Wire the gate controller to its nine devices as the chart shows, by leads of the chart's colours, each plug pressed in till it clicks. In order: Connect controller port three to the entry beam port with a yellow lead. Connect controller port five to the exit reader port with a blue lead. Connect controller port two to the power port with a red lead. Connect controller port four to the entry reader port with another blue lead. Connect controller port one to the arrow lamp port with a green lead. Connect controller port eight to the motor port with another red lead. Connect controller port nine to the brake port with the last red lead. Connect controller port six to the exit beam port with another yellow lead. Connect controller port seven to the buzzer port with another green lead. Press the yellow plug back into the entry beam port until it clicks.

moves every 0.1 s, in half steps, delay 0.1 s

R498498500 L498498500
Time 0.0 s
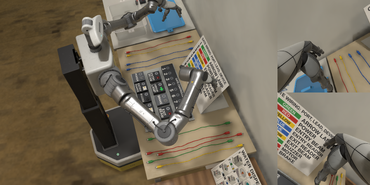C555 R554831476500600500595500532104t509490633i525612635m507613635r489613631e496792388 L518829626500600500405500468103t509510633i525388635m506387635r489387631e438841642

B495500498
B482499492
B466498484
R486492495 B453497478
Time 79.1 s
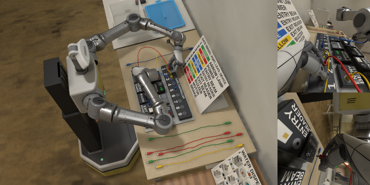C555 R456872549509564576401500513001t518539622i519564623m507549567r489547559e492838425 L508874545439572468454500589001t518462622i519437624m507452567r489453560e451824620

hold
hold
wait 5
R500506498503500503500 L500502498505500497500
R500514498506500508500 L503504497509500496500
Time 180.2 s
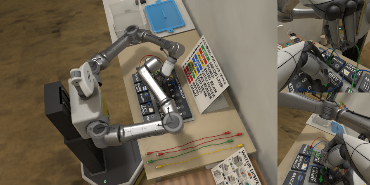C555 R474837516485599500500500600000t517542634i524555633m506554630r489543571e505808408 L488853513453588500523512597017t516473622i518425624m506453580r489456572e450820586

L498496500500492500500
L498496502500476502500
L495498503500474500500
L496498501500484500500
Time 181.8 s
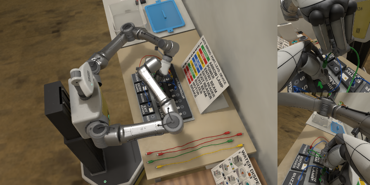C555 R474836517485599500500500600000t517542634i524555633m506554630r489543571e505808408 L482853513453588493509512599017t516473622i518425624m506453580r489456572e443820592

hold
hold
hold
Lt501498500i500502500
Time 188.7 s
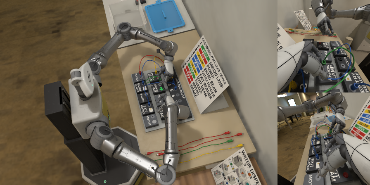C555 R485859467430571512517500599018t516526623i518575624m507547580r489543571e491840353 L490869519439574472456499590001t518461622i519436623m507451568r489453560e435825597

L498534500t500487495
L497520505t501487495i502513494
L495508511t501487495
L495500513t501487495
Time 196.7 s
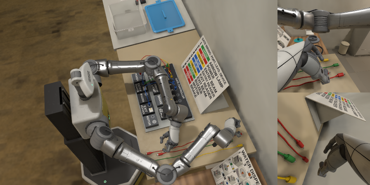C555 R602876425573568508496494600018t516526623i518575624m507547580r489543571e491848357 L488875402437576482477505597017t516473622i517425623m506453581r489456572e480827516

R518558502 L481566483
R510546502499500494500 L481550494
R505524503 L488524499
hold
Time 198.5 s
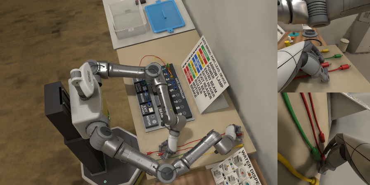C555 R606890426576564509493494600008t517534623i518568624m507547580r489543571e490855361 L485890401438576483479505598010t517468622i518431624m506453581r489456572e479837513

Rt501506500i500495500 Li500505500
Rt501506500i500495500 Lt500501501i501505500
Rt500504498i500496498 Lt500502501i501505500
Rt501513495i502487493m500500497r500500497 Li500505500
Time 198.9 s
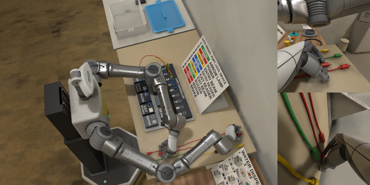C555 R606890426576564509493494600002t517538623i518565625m507547580r489543571e491855362 L485890401438576483479504598008t517469621i519435624m506453580r489456572e479837513

Rt502521490i504479487 Li500505500
Rt503523490i505478487m500500496r500500497 Li500505500
Rt502523490i504478487m500500497r500500497 Li501506499
Rt502522490m500500497r500500497 Li501506499
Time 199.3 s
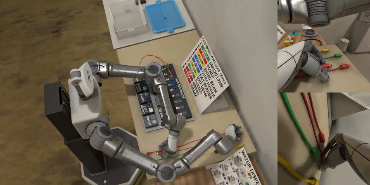C555 R606890426576564509493494600000t518539622i519564623m507547576r489543568e491855362 L485890401438576483479504598006t517469621i519441624m506453580r489456572e479837513

Rt502520491i504480488m500500497r500500497 Lt500497500i501505497m500500499
Rt502522490i504477487m500500497r500500497 L498504500t500492499i501509495m500500498r501500498
Rt502522490m500500497r500501497 L498500500t500493499i500504496
Rt502522490m500500497r500501497 L498494500t500496500i499495499m501500500r500500499
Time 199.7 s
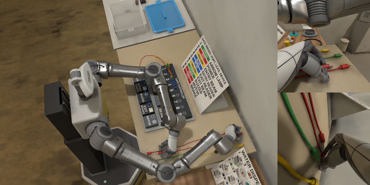C555 R606890426576564509493494600000t518539622i519564623m507547573r489544564e491855362 L485890401438576483479504598004t517469621i520444623m506453579r489456571e479837512

Rt502523490i505478487m500500497 L499494494t500498501i498489500m500500501r500500501
Rt502523490m500501497r500501498 L500496490i498489501
Rt502523490 L500500490i499492501m500500501
Rt502523490r500501499 L500504492i500497500
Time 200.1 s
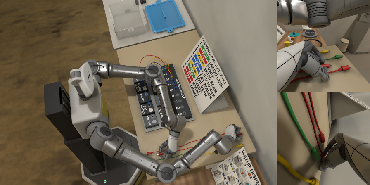C555 R606890426576564509493494600000t518539622i519564623m507548569r489545561e491855361 L485890399438576483479505598007t517467622i518433624m507453580r489456571e479837512

Rt502523490r500502499
Rt502523490 L498504498i500501500
Rt502522490
Rt502522490
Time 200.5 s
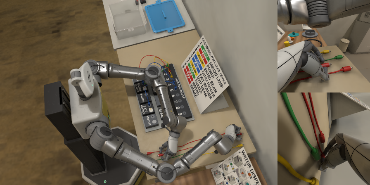C555 R606890426576564509493494600001t518539622i519564623m507548568r489547560e491855361 L486891398438576483479505598008t517467622i518431624m507453580r489456571e479838510

Rt502522490
Rt502523490
Rt502523490 L498500502t500499500i500502500
Rt502522490 L497498505500496500500t500498500i500502499
Rt502522490 L496496509500492500500t500494499i501506498m500500498r500500498
Rt502522490 Lt500499500i500501500m499500500r500501500
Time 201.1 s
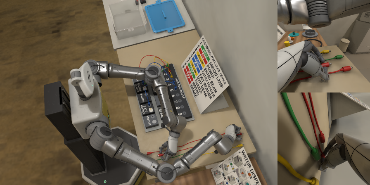C555 R606890426576564509493494600001t518539622i519564623m507548568r489547560e491855362 L485891399438576483478504598006t517466622i518433624m507453580r489456571e479837511

Rt502522490 L497498503
Rt502522490 Lt500502501m500500501r500500501
Rt502522490
Rt502522490
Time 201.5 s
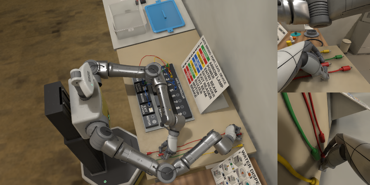C555 R606890426576564509493494600001t518539622i519564623m507548568r489547560e491855361 L485890399438576481476505597005t517465622i518434624m507453580r489457571e479836513

Rt502522490
Rt502522490
Rt502522490 Lt500498500i500502500
Rt501522490 L496502501t501495500i501505500
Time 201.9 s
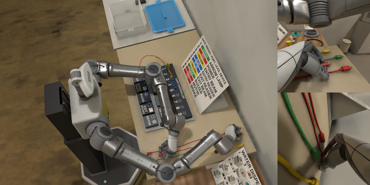C555 R606890426576564509493494600001t518539622i519564623m507548568r489547560e491855361 L485890399438576481476505597005t517465622i518434624m507453580r489456571e479836513

Rt501522490 L496506499t501495500
Rt501522490i505477486 Lt500498500i500501500
Rt501522490 Lt501491497i501509496m500500499r500500499
Rt501522490 Lt502482493i503517491m500500496r500500497
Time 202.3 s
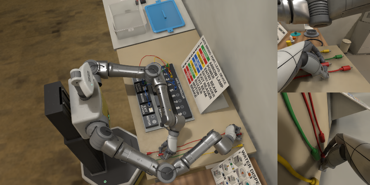C555 R606890426576564509493494600001t518539622i519564623m507548568r489547560e491855362 L485891399438576481476505597002t517462623i519436624m507453580r489456571e479837513

Rt501522490 Lt503475489i505523486
Rt501522490 Lt503476489m500500497r500500497
Rt501522490 Lt503476489m500500497r500500497
Rt501522490 Lt503476489m500500497r500500497
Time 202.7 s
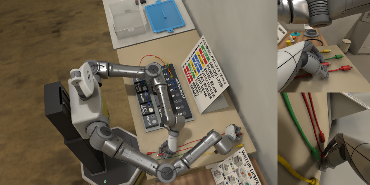C555 R606890426576564509493494600001t518539622i519564623m507548568r489547560e491855362 L485891399438576481476505597000t518461622i519438623m507453575r489456567e479837513

Rt501522490 Lt503476489m500500497r500500497
Rt501522490 Lt503476489m500500497r500499497
Rt501522490 Lt503476489m500500497r500499497
R496496499t501522490 L500498502t503476489m500500497r500499497
R490470500t501522490 L503476503t503476489m500500497
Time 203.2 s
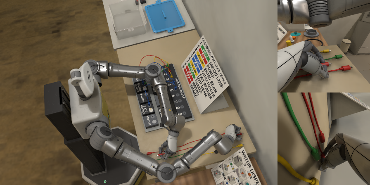C555 R606890426576564509493494600001t518539622i519564623m507548568r489547560e491855362 L485891399438576481476505597000t518461622i519438623m507453571r489456563e479837513

R482440500500500502500t500520491i504479488m500500499 L509448506498500498500t503476489m500499498r500499498
R469410501501502513500t500515495i503484492m500501499r500500499 L512422509495506487500t503476489m500499498e508456512
R458398503501504523500t499510497i502489495 L515410514491514477500t503476489m500499499r499498499e508448512
R454394502502504529500t499511496i502488494 L519404517490518473500t503476489e503458515
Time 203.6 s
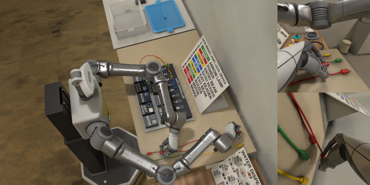C555 R602878426573568509494493600001t518539622i519564624m507549567r489547560e491848356 L488880401442580481479508597000t518461622i519438623m507452568r489454560e480828516

R452394504501504531500t500513495i503486493 L522404519490518471500t503476489e503462515
R452394504501504531500t500516494i503483491r500500501e518430502 L520408519490518471500t503476489e499462512
R452398504501504533500t500518492i503481489e517430508 L520408519488518471500t503476489e500464510
R454390504503504533500t501520491i503479487 L523402517488518471500t503476489e500462508
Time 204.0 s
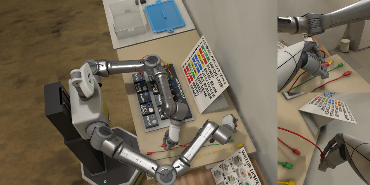C555 R593860426559580507498492600001t518539622i520564624m507549567r489547559e492838353 L492863404456588481493517598000t518461622i519438623m507452568r488453560e481821518

R452398506503504533500t501522490i503477486 L518410518490520471500t503476489e499464504
R448398511501504531500t501522490 L520408521488520471500t503476489
R441408517501504531500t501522490 L515410526488518471500t503476489
R433420532501504533500t501522490 L505414540488518471500t503476489
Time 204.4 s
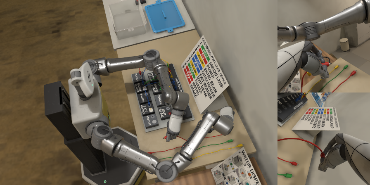C555 R581837428538592507504491599001t518539622i519564624m507549567r489547560e494820355 L499841408475594478513526596000t518461622i519438623m507452568r488453560e480810522

R424438546501504533500t501522490 L494424554490518471500t503476489
R419460562501504533500t501522490 L478442571490518471500t503476489e489484569
R419476570503504531500t501522490 L466460580490518471500t503476489e483494586
R420488574503504531500t501522490 L454478586488518471500t503476489e479510596
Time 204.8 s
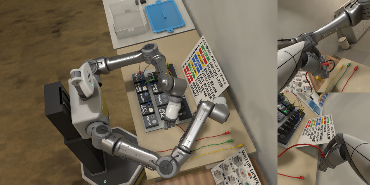C555 R565826438517598507510492599001t518539622i519564624m507549567r489547560e496814359 L498827420493596472531529591000t518461622i519438623m507452568r488453560e478806536

R420494574501504533500t501522490 L450492587490520471500t503476489e475522595
R420496572501504533500t501522490 L448498587490520471500t503476489e468526595
R420494572503506531500t501522490 L448498587490518471500t503476489
R419496570503506531500t501522490 L446502586490518473500t503476489
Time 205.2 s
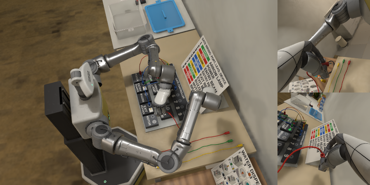C555 R548825453495600507515494599001t518539622i519564624m507549567r489547560e498813364 L489825438510593464549527583000t518461622i519438623m507452568r488453560e471809557

R418498572503504531500t501522490e513498534 L447508582490520473500t503476489
R423510569501504531500t501522490 L452530577492520474500t503476489
R428526564501504531500t501522490 L458550568492520472500t503476489
R442556550503504531500t500522490 L469574548490520471500t503476489e454574559
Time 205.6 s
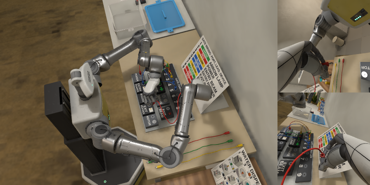C555 R531826468474596509520497598001t518539622i519564624m507549567r489547560e501814370 L479828455524586455564521574000t518461622i519438623m507452568r488453560e461820574

R459582536503504531500t500522490 L479590528490518473500t503476489
R480602516503504531500t500522490 L490598510490518473500t503476489
R495610503503506531500t500520491i504479488 L493600503490518471500t503476489
R503612497504506530500t500515494i503484491r500500499 L496600501490518471500t503476489
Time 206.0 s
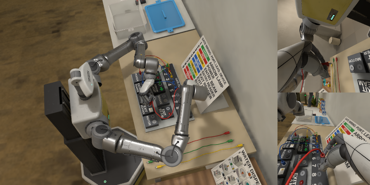C555 R523843475453588511523500597001t518539622i519564624m507549567r489547560e501827371 L476846460535575444577511563000t518461622i519438623m507452568r488453560e453837580

R500610498502504527500t499510497i502489495m500500499 L494598501492518472500t503476489
R500600498501504521500t499511496i502488494 L496588501495514478500t503476489e468566507
R500588498501504515500t499513495i501486492m500499500 L496578499497508487500t503476489e472552504
R501568496501502506500t500516493i503483490r500500501 L497560497t503476489e479538501
